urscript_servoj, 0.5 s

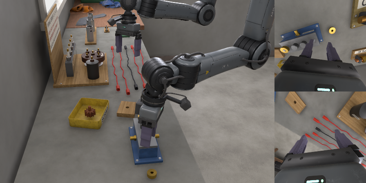R joints 10 -6 -25 95 25 -103 128, 459 -46 1030, 2 15 -99, 80 -60 -7, 94. L joints -4 -5 35 102 -14 -91 -38, 370 435 950, 9 3 -100, 29 95 6, 46. Torso joints 727. Base. Camera 385 1055 1465, 3 -87 -50, -100 -3 0
servoj([0.1726, -0.1120, -0.4325, 1.6630, 0.4381, -1.8010, 2.2378]) # right
rq_move(0) # right
servoj([-0.0626, -0.0787, 0.6040, 1.7758, -0.2399, -1.5865, -0.6700]) # left
rq_move(129) # left
set_torso([0.727])
set_base([0.000, 0.000, 0.0000])

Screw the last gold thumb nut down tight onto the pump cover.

servoj([0.0115, 0.0052, 0.6231, 1.5760, 0.1185, -1.5724, -0.2005]) # left
